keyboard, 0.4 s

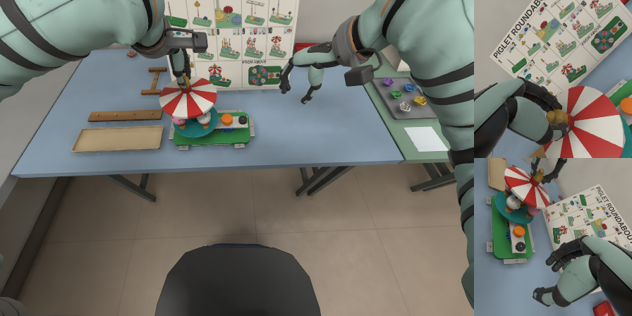R 126 261 297, 0 100 0, -70 0 72, 35, tips 12 15 105, 20 63 105, 5 63 105. L -119 251 329, 0 100 -1, 7 -1 -100, 20, tips 13 -25 104, 20 -56 105, 6 -58 105. Base. Head 1 46. Camera 440, 0 88 47, 100 0 0

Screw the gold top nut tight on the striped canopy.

R> x1 L> a1 e47 x16 thumb -1 -1 0 index 0 1 0 middle -1 1 0
